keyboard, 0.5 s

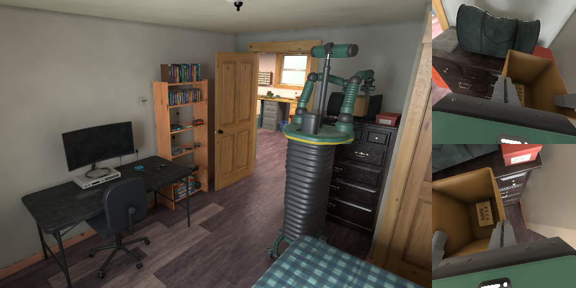R 1414 353 2413, 22 94 25, 74 1 -67, 4. L 1311 339 2515, 55 57 62, 74 0 -67, 4. Base. Camera 1185, 0 31 95, 100 -1 0

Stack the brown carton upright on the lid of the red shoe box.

R> x3 L> s1 x2 B 98 -110 0.2
